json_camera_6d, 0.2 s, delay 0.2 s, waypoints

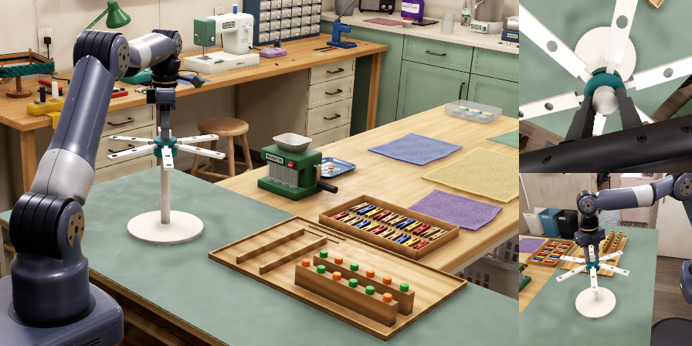R -239 -104 1978, -4 94 34, 16 35 -92, 31. Base. Camera 869, 4 -94 -35
{"arm": {"position": [-0.239, -0.104, 1.978], "rotation": [0.987, -0.015, 0.162, 0.157, 0.347, -0.925], "gripper": 0.031}, "base": [0.000, 0.000, 0.000]}

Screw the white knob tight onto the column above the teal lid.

{"arm": {"position": [-0.238, -0.104, 1.978], "rotation": [0.705, 0.269, -0.656, -0.708, 0.216, -0.672], "gripper": 0.000}, "base": [0.000, 0.000, 0.000]}
